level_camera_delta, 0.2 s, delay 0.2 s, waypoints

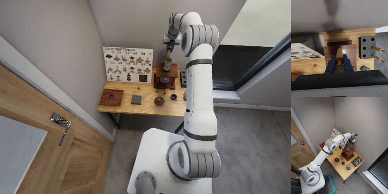R 183 547 746, 2 99 12, 100 -1 -8, 21. Camera 844, 0 86 52, 100 0 0

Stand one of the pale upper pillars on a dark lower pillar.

R499509500500500500496
